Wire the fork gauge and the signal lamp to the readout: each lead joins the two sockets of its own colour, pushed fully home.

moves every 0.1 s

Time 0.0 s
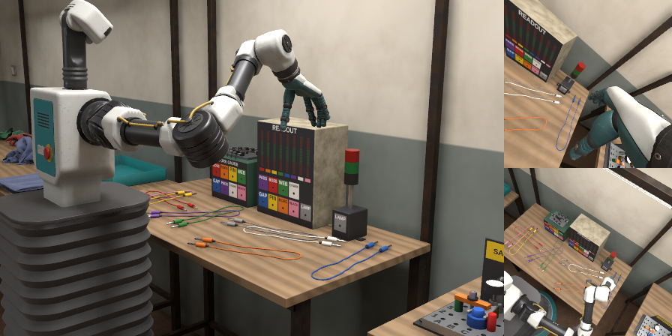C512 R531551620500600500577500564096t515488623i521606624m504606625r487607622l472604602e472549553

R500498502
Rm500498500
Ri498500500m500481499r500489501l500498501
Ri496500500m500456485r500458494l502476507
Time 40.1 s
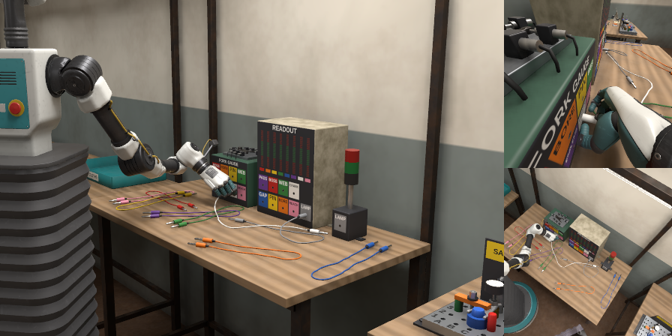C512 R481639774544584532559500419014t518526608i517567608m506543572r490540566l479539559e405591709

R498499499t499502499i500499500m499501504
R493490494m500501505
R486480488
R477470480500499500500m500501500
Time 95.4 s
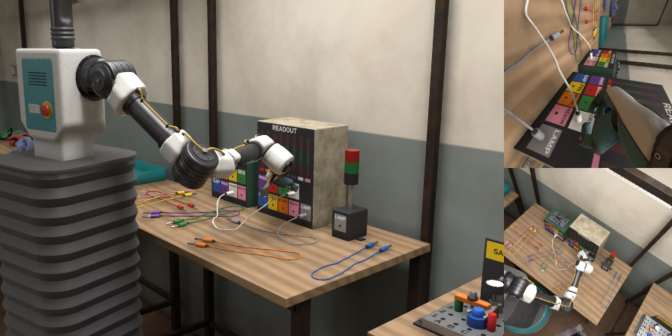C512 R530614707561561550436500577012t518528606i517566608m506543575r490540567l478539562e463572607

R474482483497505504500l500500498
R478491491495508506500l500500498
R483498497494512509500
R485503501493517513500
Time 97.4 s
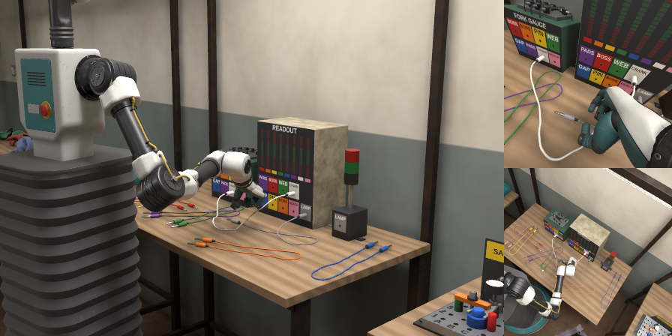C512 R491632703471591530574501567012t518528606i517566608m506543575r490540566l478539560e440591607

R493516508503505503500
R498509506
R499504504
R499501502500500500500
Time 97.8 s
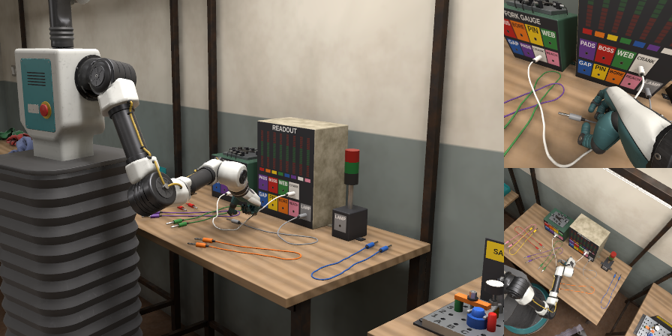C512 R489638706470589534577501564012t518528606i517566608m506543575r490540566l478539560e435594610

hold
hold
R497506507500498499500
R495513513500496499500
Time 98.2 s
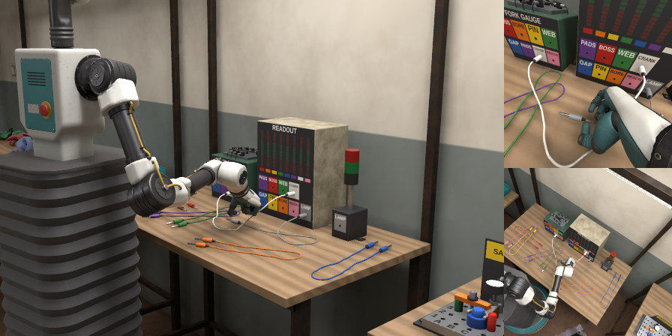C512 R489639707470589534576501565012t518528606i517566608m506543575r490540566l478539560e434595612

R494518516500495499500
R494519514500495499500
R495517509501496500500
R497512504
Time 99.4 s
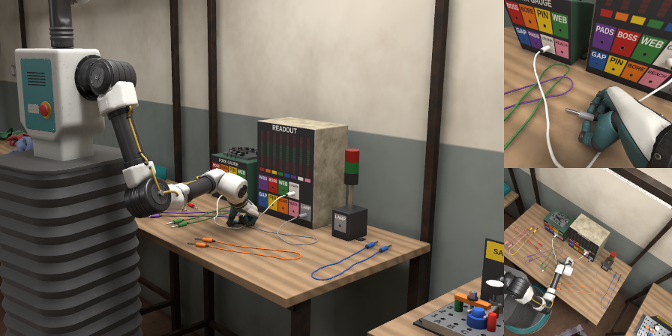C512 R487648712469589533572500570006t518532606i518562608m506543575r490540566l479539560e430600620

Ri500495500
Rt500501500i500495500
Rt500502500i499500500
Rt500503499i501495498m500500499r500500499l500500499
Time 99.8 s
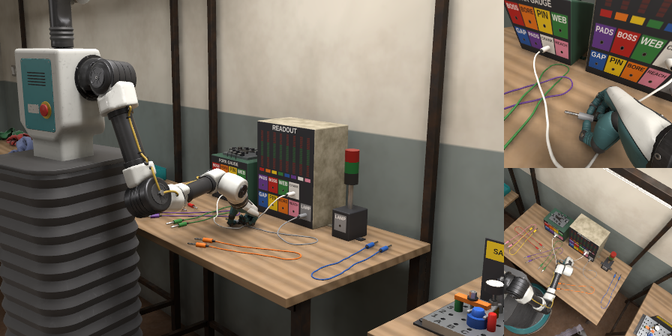C512 R487648712469589533572500570003t518533606i518559608m506543575r490540566l479539560e430599620

Rt501508496i502491495m500500497r500500497l500500497
Rt501510495i502488494
Rt501506497i501493497m500500497r500500497l501500497
Rt500505498i501494498m500500497r500500497
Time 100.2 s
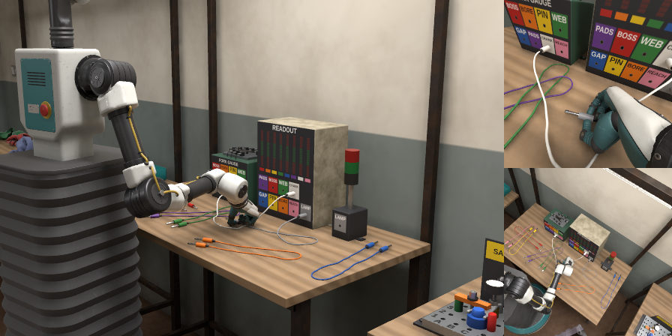C512 R487648712469589533572500570001t518534606i518557607m506544571r490540563l479539557e430599620

Rm500500497r500500497l501501498
R499497501t500507497i501493497m500500497r500500497l500500498
R499486500t501508496i502492496m500500497r500500497l500500498
R500473499500501500500m500500497l500500498
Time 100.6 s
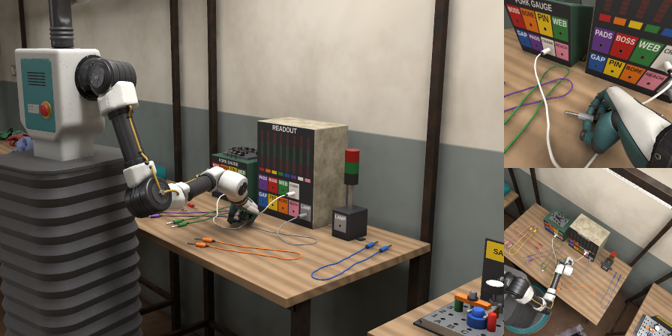C512 R487646712468589533572500570002t517534606i519557608m507544567r490540559l479539554e431599620

R503458493500504500500m500500497r500501498l500501498
R506451485500509500500i501491495m500500497
R510461473500516500500t501509496m500501498l500501499
R515474464500522500500t501511495i501489494r499501499l500501499
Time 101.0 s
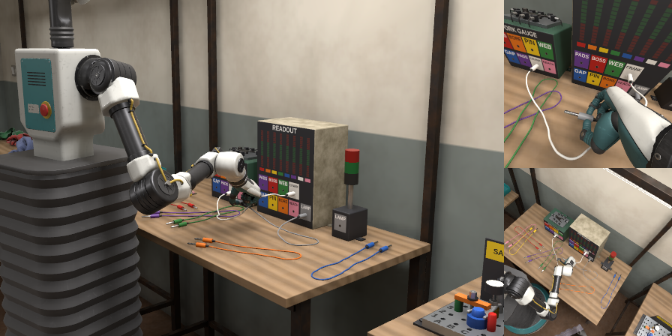C512 R491628703475589538583500556002t518534606i519557608m507544564r490541557l479541552e437592607

R517486462501524501500t501513494i502488493m500501499
R518492463501524501500t502514492i503486492r500501499l500501499
R519496464501524500500t502516491i503485491r500501499
R521497466501524500500t502518490i503484490r500502499
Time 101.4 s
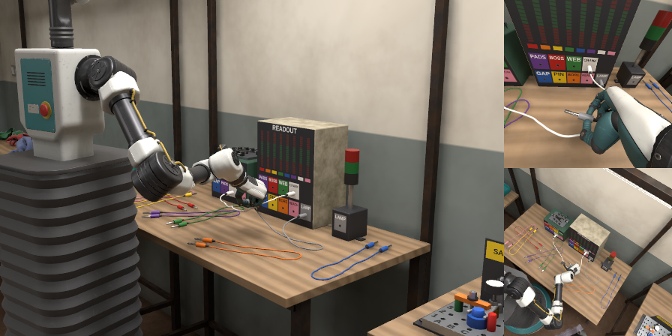C512 R500625687489588545597499525002t517534606i519556608m507545563r490542556l478542551e442578590

R525498466501526500500
R530498465501528500500i503484490
R536501461500531500500
R542504454499535501500
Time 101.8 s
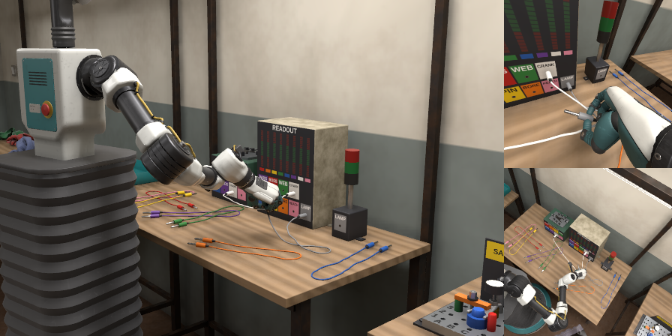C512 R514625675507588547599500486001t517534606i518557609m507545563r490543556l478542551e449567585

R545502456501535500500
R548504462501535499500
R549505472501533499500t501513492i502488493
R550508479500531500500
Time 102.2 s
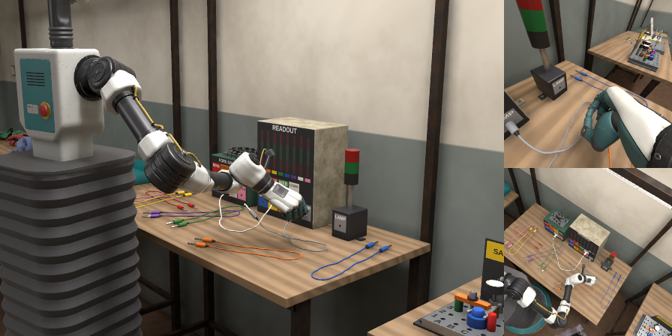C512 R535627658529587540581500442000t518540605i520550606m507545563r490543556l478542551e450572590

R540511490500523500500t499501502i499500502m500499512r500497510l501497509
R520508499t499503502i499501502
Rt500501501
Rt501506496i501493496m500500501r500500501l500500501
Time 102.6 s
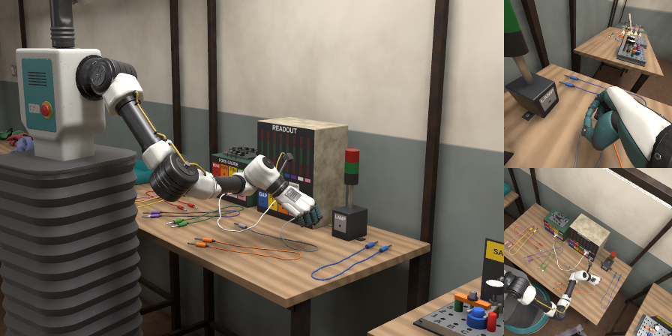C512 R544630657534587535572500431000t517540607i519552608m507544574r490540566l479539559e450581602

Rm500500497r500500497l501500497
R496498501500499500500t501504497i501495497m500500498r500500498l501500498
R485496503500494500500t500499499i500502499
R472495505500489500500t500492500i499511500m499500502r500500502l500500501
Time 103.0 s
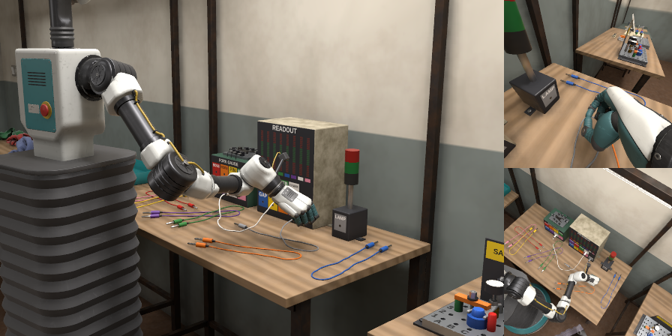C512 R540629658533587537576500435000t517539606i519552607m507544572r490540564l479539557e450580599

R458493507499484500500t500487502i498515501l500500502
R449492510499480501500m500500502r500500502
R444493515499476501500t500494500i499506500m500500501
R445496521499474501500
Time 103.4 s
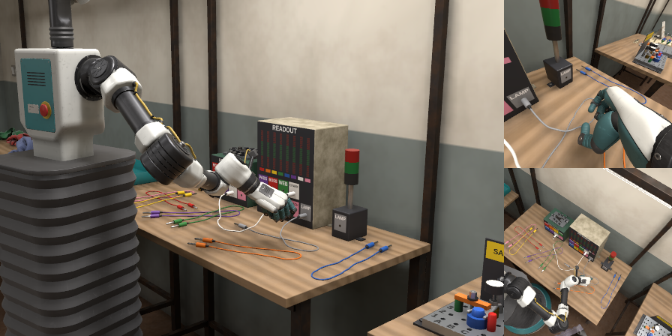C512 R518627662520588544592499460012t517527607i517566608m506543574r490540566l479539559e449566584

R448499527499473501500t500500499
R454501532499473501500
R463502535499474501500
R470504537499476501500
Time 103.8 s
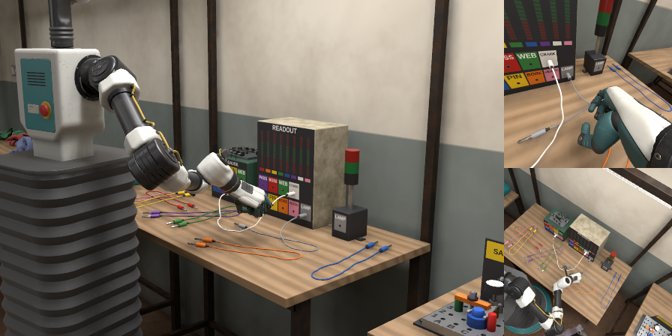C512 R501627673504589546600500492012t518528606i517566608m506543574r490540566l479539559e442568581

R476507537499478500500
R481510537499481500500
R487515534499485500500
R492518529500489500500
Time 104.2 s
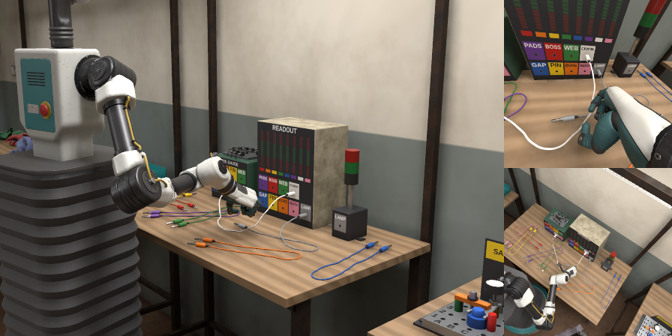C512 R492633689491589545598500521012t518528606i517566608m506543574r490540566l479539559e428587593

R497517520500494500500
R499512511
R500507505
hold
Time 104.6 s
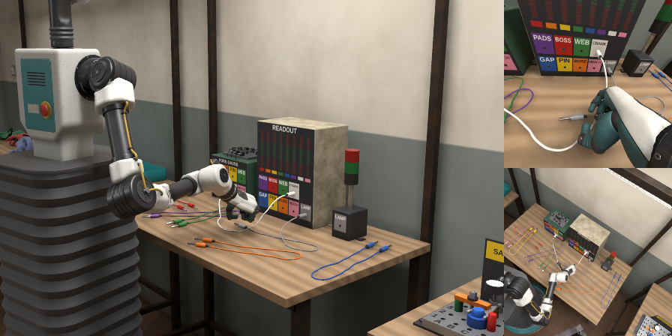C512 R492638693489589544597500524012t518528606i517566608m506543574r490540566l479539559e423594602

hold
R501506508500499500500
R502514515499498500500
R503518518
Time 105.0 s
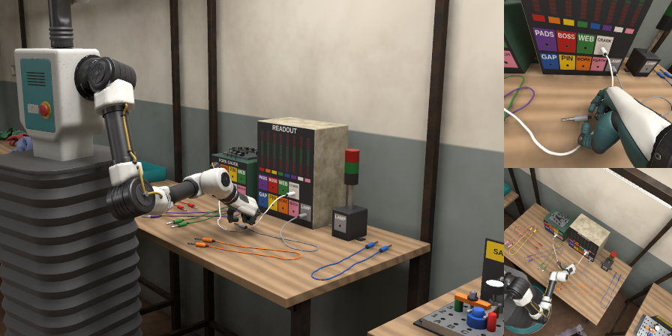C512 R492642697488589544597500526012t518528606i517566608m506543574r490540566l479539559e422597606

R502518516499499500500
R501516510500499500500
R500512504
R499506501
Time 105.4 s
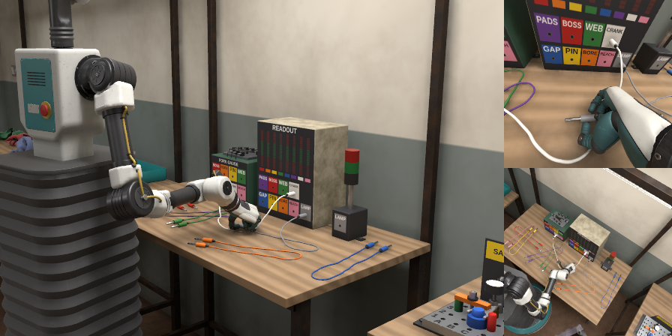C512 R493648700488589544596500527012t518528606i517566607m506543574r490540566l479539559e420600614

hold
hold
hold
R500500500t500502500i500498500
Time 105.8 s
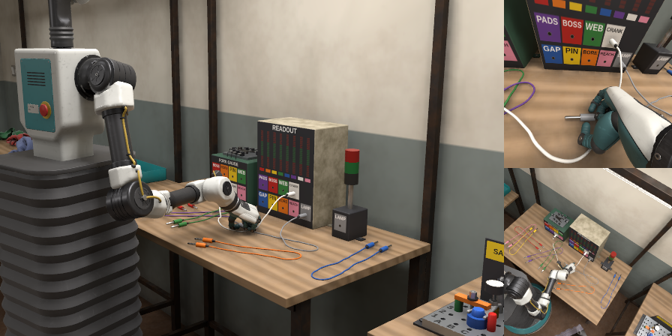C512 R493648700488589544596500527012t518528606i517566607m506543574r490540566l479539559e420600614

Rt500505500i501495500
hold
R500500500i501495500
Ri500495500
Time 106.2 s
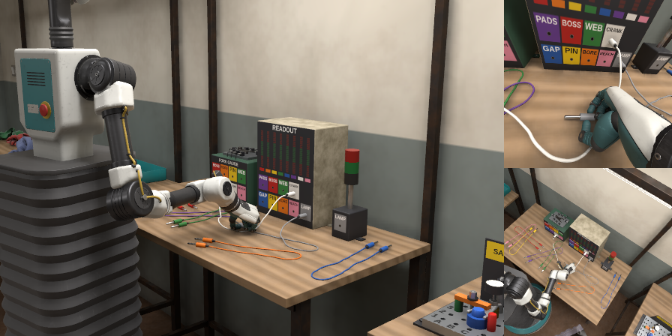C512 R493648700488589544596500527005t518532606i518562608m506543574r490540566l479539559e420600614

Ri500498500
Rt500502498i501496498m500500499r500500499
R499500500t500508496i501491496m500500497r500500497l500500498
Rt501512494i502488493m500500497
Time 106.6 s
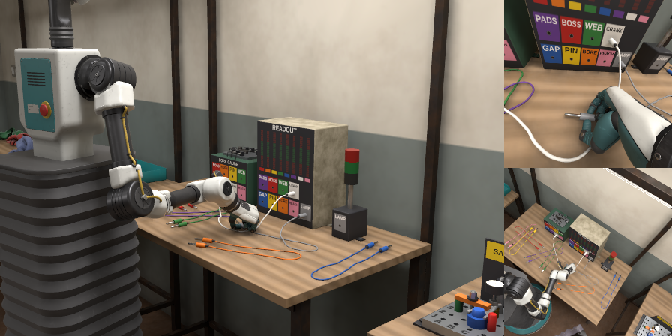C512 R493648700488589544596500527002t518533605i518558607m506543572r490540564l479539558e420600613

Rt500508497i501492497m500500497r500500497l501500497
Rt500505499i501495499m500500497r500500497
Rm500500497l501501497
R499497501t500507497i501493497m500500497r500500497
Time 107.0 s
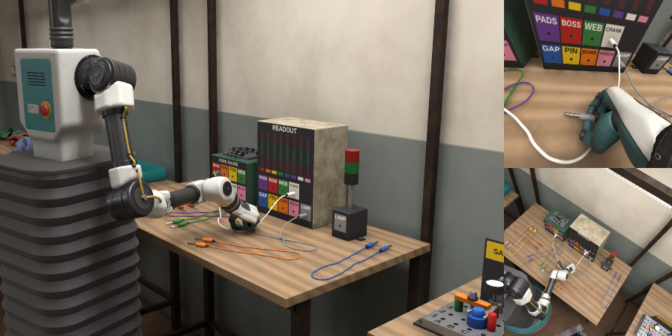C512 R493648700488589544596500527002t518534606i519558608m506543568r490540561l479539555e420600613

R498488499t501512494i502488494m500500497l500500498
R496475496t501511494i502489494m500500497r500501497l500500498
R495462488500501500500t500508496i501492496m500500497
R496455479500503500500r500501498l500501498
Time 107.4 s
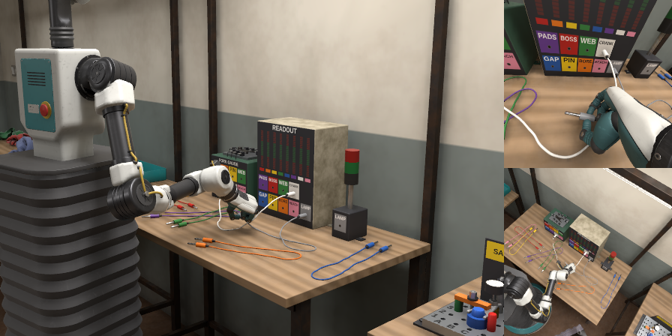C512 R492639697488589544597500526002t518534606i518557608m506544565r490541558l479540553e422597607

R503462469500509500500m500501498
R511475464501516500500t501510495i502491495r499501499l500501499
R518486463501520500500t501512494i502489494m500501499l500501499
R522491464501521500500t501513493i502487493r500501499
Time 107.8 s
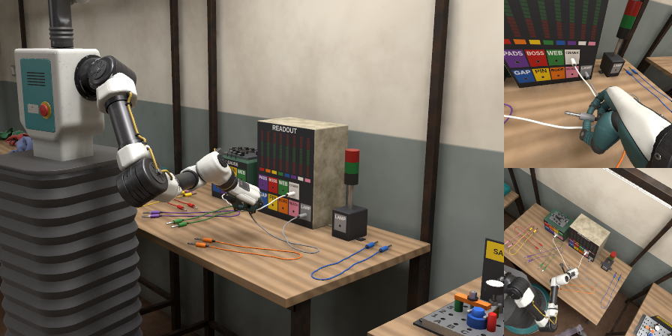C512 R497627681499589546600500503002t518534606i519557608m506545563r490542557l478541551e433581588

R528493464501524500500t501512494i502488494r500501499
R534495464501526500500t501513494i501487493r500501499l500501500
R541497466501527499500t501509496i497491494
R545498470501527499500
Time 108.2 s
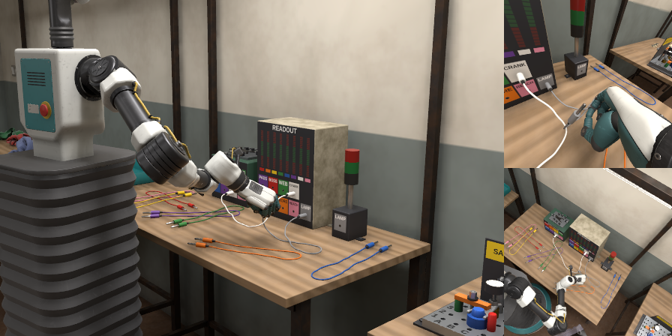C512 R513626666516588545594500467000t518540604i520551605m506545563r490543556l478542551e447565582

R549500475501527500500t501505498i501496498
R552502480500526500500t501506497i501494498
R543503487500520499500t500501503i500500503m500499512r500497510l501497509
R522502495500511499500t500502502
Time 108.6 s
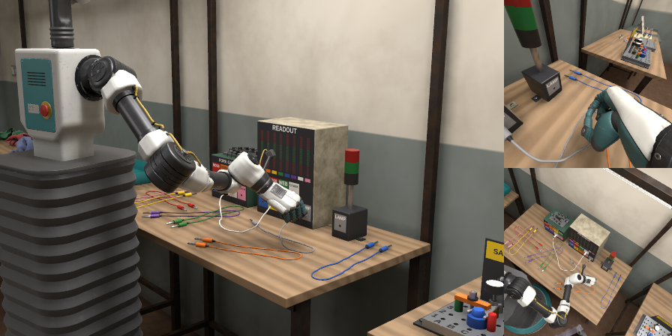C512 R532627658529587539580500440000t518540605i519551606m506544565r490542558l478541553e450572590

Rt500503501
Rt501505497i501495497m500500501r500500502l500500501
R499498501t501505496i501493496m500500498r500500498l501500498
R493499508500497500500t500502497i500496497m500500497
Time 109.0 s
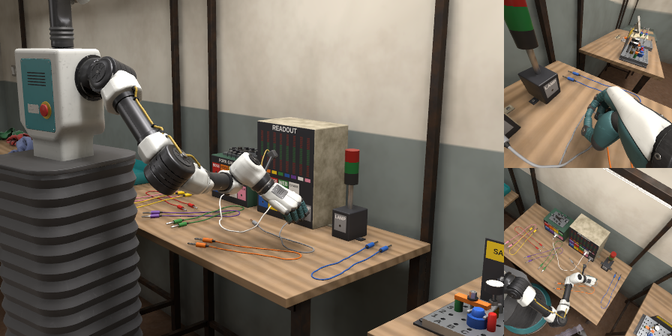C512 R533627657531587538579499438000t518541606i520551608m506543572r490540564l479539558e449574592

R485499519500493500500t500495499i499505499m500500499r500500499l500500499
R473500532499488501500t500489502i498513500m500500502r500500502l500500502
R464500542499484501500t500488501i498514501l500500502
R459500548499481501500
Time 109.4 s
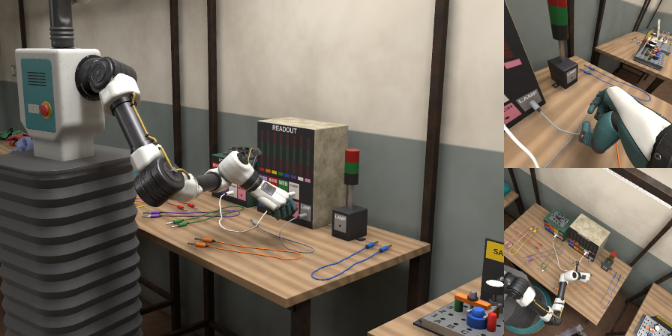C512 R521628671522588542589500454009t517530607i518564608m506543574r490540566l479539559e442583596

R458501550499480500500
R460502549499481500500t500499500
R461503549499481501500
R468509545499484501500
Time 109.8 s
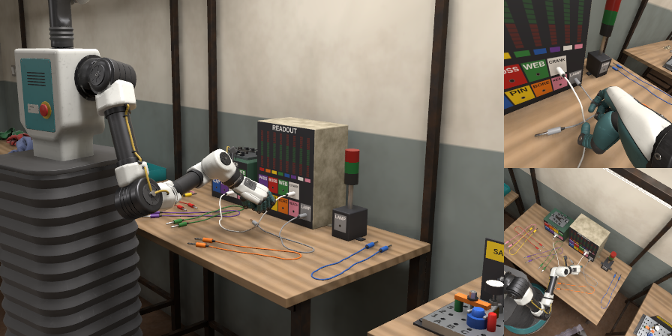C512 R504629692509589545598500480012t518528606i517566608m506543574r490540566l479539559e426598611

R478517538500487500500
R489520526500492500500
R497517514
R501510506
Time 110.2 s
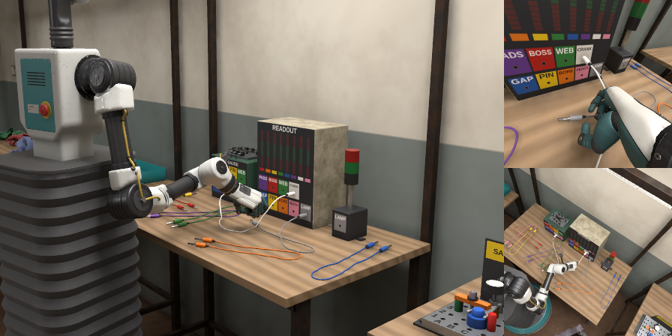C512 R500637701505589545599500489012t518528606i517566608m506543574r490540566l479539559e418603623

R501505502
hold
R499499501
hold
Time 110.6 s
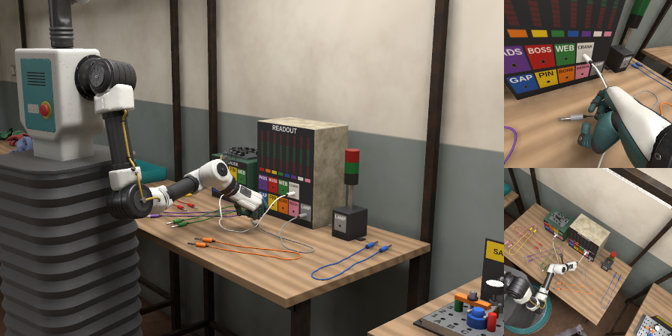C512 R500638701505589545599500489012t518528606i517566608m506543574r490540566l479539559e417603624

hold
R503506507500497500500
R507513512500494500500
R509518515499493500500
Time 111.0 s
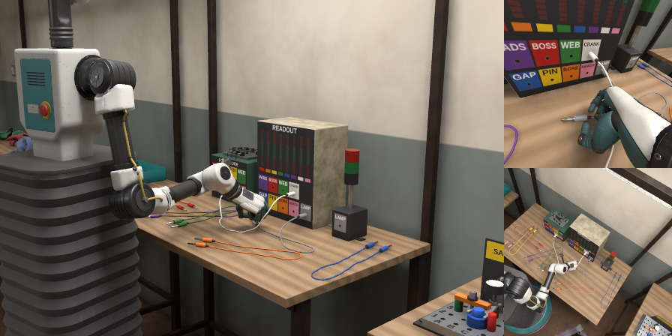C512 R502642705503589545600500494012t518528606i517566608m506543574r490540566l479539559e419603626

R508519513499494500500
R504516509500496500500
R501512504
R499505501
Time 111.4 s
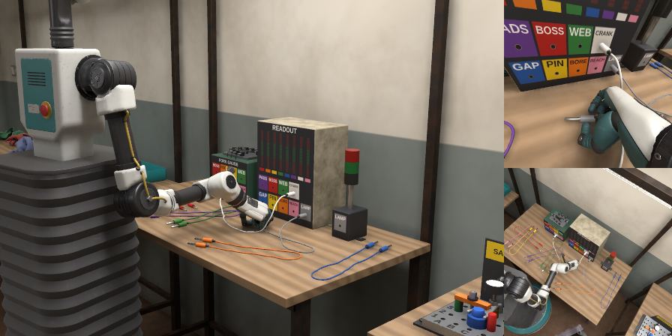C512 R504648708500589545600500499012t518528606i517566608m506543574r490540566l479539559e421604630

hold
hold
R499500500m500500501
hold
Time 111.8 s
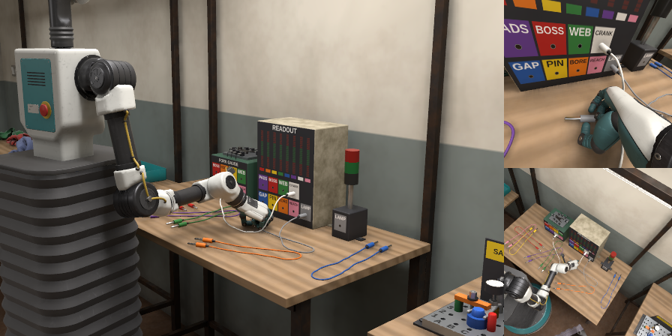C512 R504648708501589545600500499012t518528606i517566608m506543574r490540566l479539559e420604630

Rt500505500i501495500
hold
R499500499i501495500
Ri500495500
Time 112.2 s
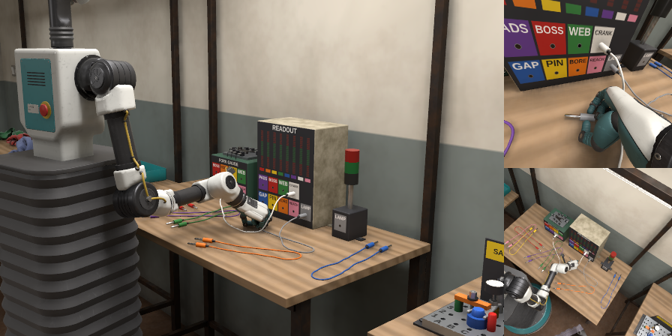C512 R504648707501589545600500499005t518532606i518561608m506543574r490540566l479539559e420604630

Rt499497500i500495500
Rt500498500i500499500
Rt500505498i501494497m500500498r500501499l500500499
Rt501511496i502491495m500500497r500500497l500500497
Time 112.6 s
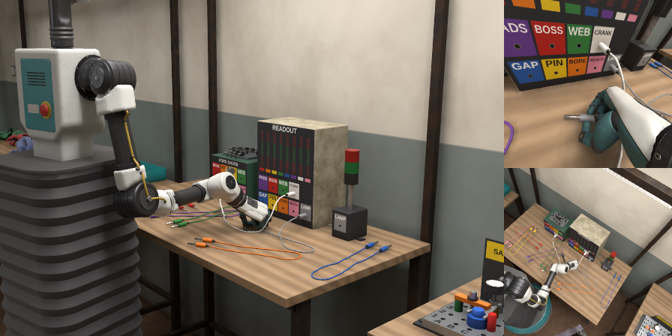C512 R504648707501589545600500499005t518531606i518558608m506543574r490540565l479539559e420604630

Rt501513494i502489493m500500497l501500497
Rt501513494i502489494m500500497r500500497
Rt501510496i502491496m500500497r500500497l501501497
Rt500506498i501494498m500500497
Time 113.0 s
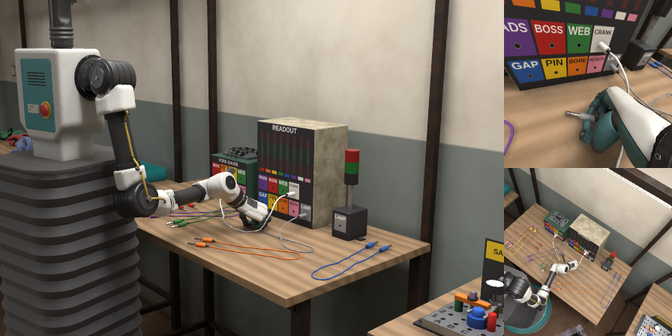C512 R504648707500589545600500499002t518534606i519557607m507543569r490540561l479540555e420604630

Rt500508497i501492497m500500497r500500497l500500498
Rt500510495i501490495m500500497r500501497l500500498
R499497501t501513493i503487493m500500497l500500498
R498489504t501517491i503484491m500500497r500501498l500501498
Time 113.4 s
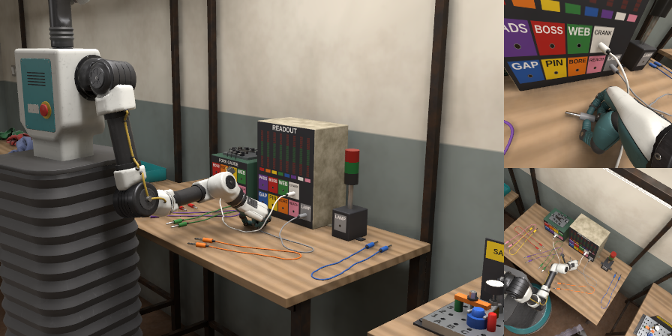C512 R504648707500589545600500499001t518534606i518557608m507544565r490541558l479540553e420604629

R496479507t501512494i503488494
R491468509501498500500t500508496i501492496m500501498r499501498l500501499
R486462510502495500500l500501499
R482459509503494500500m500501499r500501499
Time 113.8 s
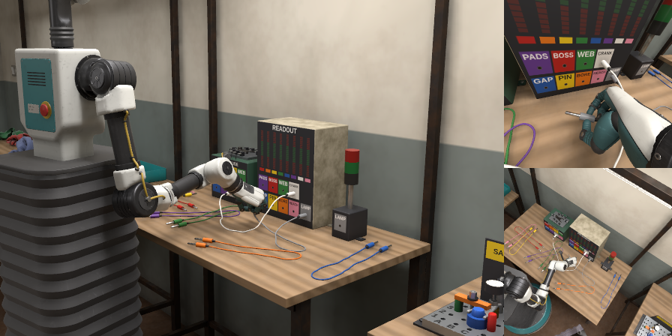C512 R499635711499588547600500503002t518534606i518557608m507544563r490542556l478541551e420604630

R482460507503495500500i502491496r500502499
R485462501
R491467493501502500500t501510495i502490494
R502477480500510500500t500508496i501491495
